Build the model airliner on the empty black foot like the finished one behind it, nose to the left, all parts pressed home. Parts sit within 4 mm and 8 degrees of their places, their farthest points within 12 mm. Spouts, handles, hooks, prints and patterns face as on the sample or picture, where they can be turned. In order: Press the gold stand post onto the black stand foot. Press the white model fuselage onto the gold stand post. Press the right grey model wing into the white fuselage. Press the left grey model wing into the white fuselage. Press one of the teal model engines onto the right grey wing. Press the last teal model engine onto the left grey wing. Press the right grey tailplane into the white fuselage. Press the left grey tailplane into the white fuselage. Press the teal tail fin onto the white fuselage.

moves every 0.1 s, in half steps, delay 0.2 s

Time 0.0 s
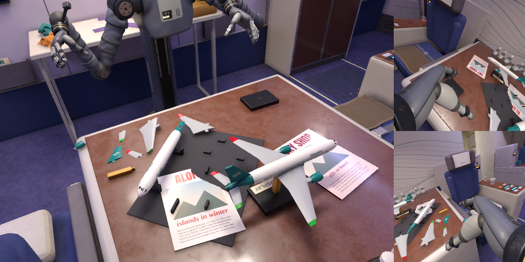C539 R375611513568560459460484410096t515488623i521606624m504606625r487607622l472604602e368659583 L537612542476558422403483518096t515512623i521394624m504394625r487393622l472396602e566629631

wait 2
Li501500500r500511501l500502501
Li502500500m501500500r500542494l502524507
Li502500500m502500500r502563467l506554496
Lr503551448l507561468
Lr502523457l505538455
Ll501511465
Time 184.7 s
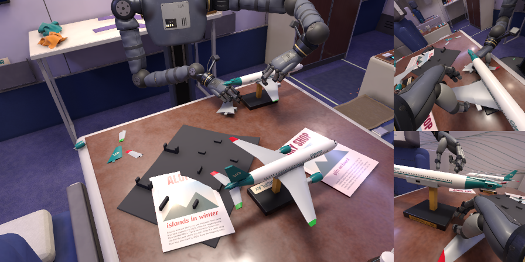C539 R532673519565575491534460415018t515530624i524563625m506564625r490540566l479539559e420669573 L566640502488595529592500539063t515492624i524415625m506415625r490460566l479461559e598592572

R459502489
R454500489
R453498488
R453500488
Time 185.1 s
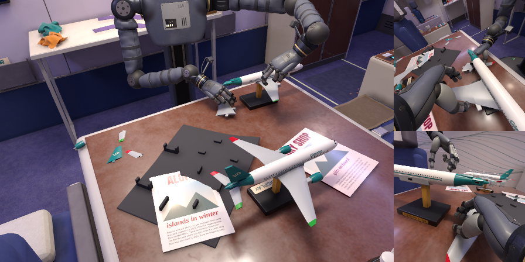C539 R525673517566575491534460415018t515530624i524563625m506564625r490540566l479539559e413669572 L565640502488595529592500539063t515492624i524415625m506415625r490460566l479461559e598592572

R453500488e451492487
R453500488
R453500486
R454500489
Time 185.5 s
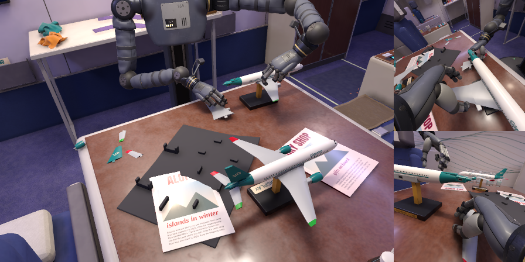C539 R515673514566575491534460415018t515530624i524563625m506564625r490540566l479539559e403668570 L565640502488595529592500539063t515492624i524415625m506415625r490460566l479461559e598592572

R461500489
R472500493
R484500496
R492500498
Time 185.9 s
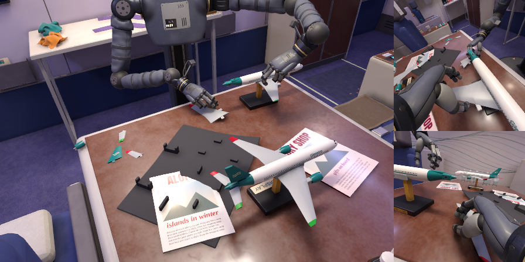C539 R505673512566575491534460415018t515530624i524563625m506564625r490540566l479539559e393666569 L565640502488595529592500539063t515492624i524415625m506415625r490460566l479461559e598592572

hold
hold
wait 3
R501502498
hold
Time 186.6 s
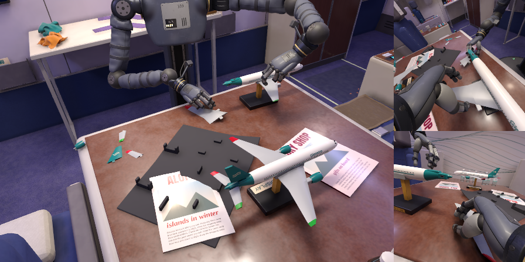C539 R503673511566575491534460415018t515530624i524563625m506564625r490540566l479539559e391666569 L565640502488595529592500539063t515492624i524415625m506415625r490460566l479461559e598592572

hold
hold
R502496501t500505500i500495500m500495500 Lt500505500i500495500m500495500
R504490502
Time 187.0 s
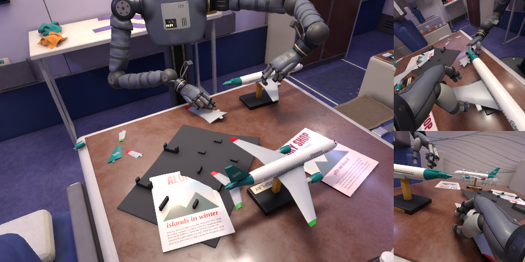C539 R503674511566575491534460415018t515530624i524563625m506564625r490540566l479539559e391666569 L565640502488595529592500539063t515492624i524415625m506415625r490460566l479461559e598592572

R508480502501500503500t500505500i500495500m500495500
R510476498504500504500t500505500i500495500m500495500
R512476493511500510500t500505500i500495500m500495500
R513480487517500515500t500505500i500495500m500495500 L499500502
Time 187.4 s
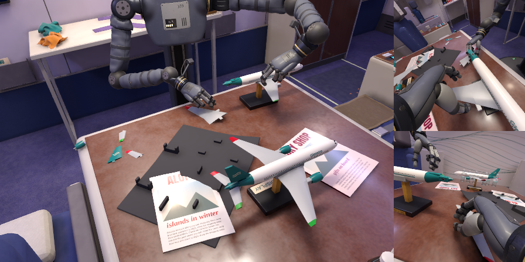C539 R504671511565576492534461415008t515535624i524558625m506558625r490540566l479539559e392666568 L565640502488595529592500539072t515497624i524410625m506410625r490460566l479461559e598592572

R515484478524500519500t500505500i500495500m500495500 L490496511498498499500
R513490473527500522500t500503499i499498499m500499499 L480490522496496498500e514486529
R513490473526500524500t501511496i498494498m499495498r500500498l500501499 L464480540495496497500
R512490475528500525500t502520492i497490496m499491495r500500497l500500497 L449472557496494496500
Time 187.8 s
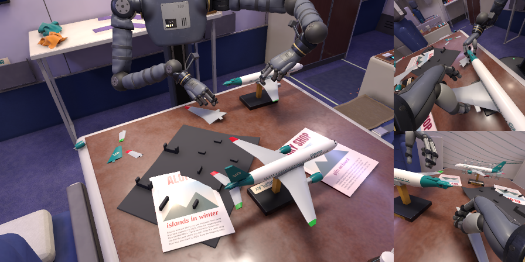C539 R507667508556583503538478410000t515541625i524552626m507552625r490540566l479539559e399663558 L564640503489595528592499540072t515497624i524410625m506410625r490460566l479461559e599592573

R513492473528502525500t503520491i498489496m499490495l501500497 L437470569494492495500
R513492473529502523500t502510496i499494498m500495498r500500497l501501497e552460441 L428472569492490494500
R513494473529500523500t501501500i500498500m500499500r499500497l501501497 L418482558490490493500
R514494471528500525500i499499500 L409498544488490492500
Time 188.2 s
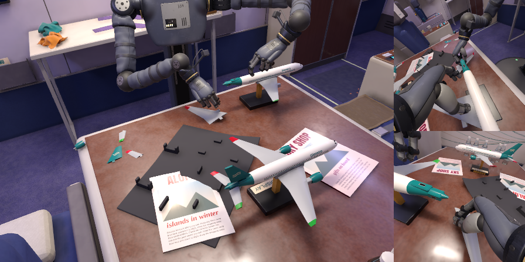C539 R509666503540589520539504408000t515545623i524550625m506551624r491540563l479539557e410657544 L553634515491597523590498544072t515497624i524410625m506410625r490460566l479461559e603589585

R514494471526500524500m499499500r500500497l500500498 L402514527489488490500
R514494471526500524500i499498499r500501498 L397526514489486490500
R513494473528500525500r500501500l500500501e553440457 L396532507487486491500e486496451
R513494473529502523500e547428454 L397536500487486491500e479494434
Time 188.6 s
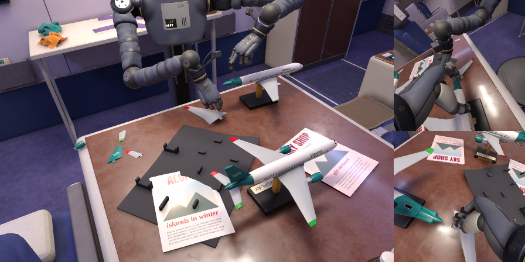C539 R512665498524589539536529411000t515542624i524550626m506551625r490540560l479540554e421647534 L533635523497599514585495552072t515497624i524410625m506410625r490460566l479461559e604588590

R512496475525502521500e543426459 L405542489488488492500
R510496476522500520500m501498500r500500501l500500501e540432469 L417550474488488492500
R507498481515500514500m501498499e533448478 L430560456490490493500
R505498489509500509500t501503499i501501500r500500501e521464488 L439564443492490494500
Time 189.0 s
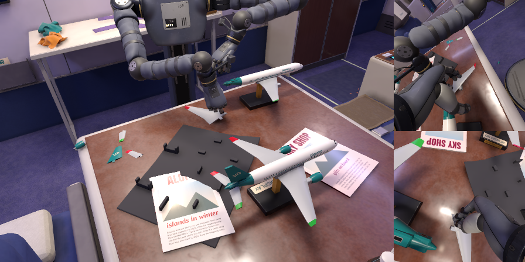C539 R514664493510582556529552419000t514542624i523549625m505551625r490541561l479540555e432633525 L512644521503600506580494560072t515497624i524410625m506410625r490460566l479461559e600588576

R502500496504502504500r500500501l500500501 L447564440492492494500
L455558446491492496500
R498500499500500500500t500503499m500499500r500500501l501500501 L469544460495494497500
L482528473496496498500
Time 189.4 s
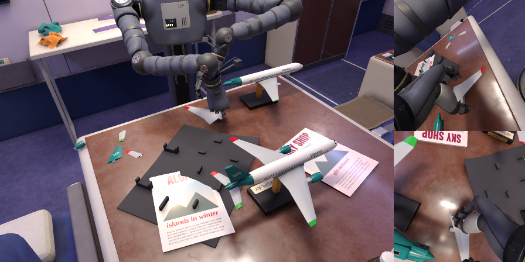C539 R515663491505579562525559423000t515541625i524548625m507550625r490541562l478540556e438624522 L500657509508600500576494565072t515497624i524410625m506410625r490460566l479461559e589593558

Ri500502501r500500501l501500501 L493514488
L497504496
hold
Rt500504499
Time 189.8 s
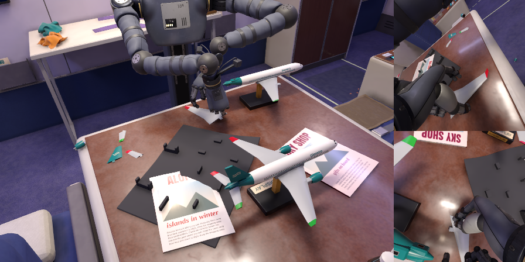C539 R515663491505579561525559423000t515541624i524549625m507550625r490541563l479540557e438624522 L496662505509600498574495567072t515497624i524410625m506410625r490460566l479461559e583598551

R500500500i500500499
Rt500503499
L502500501
L503500499
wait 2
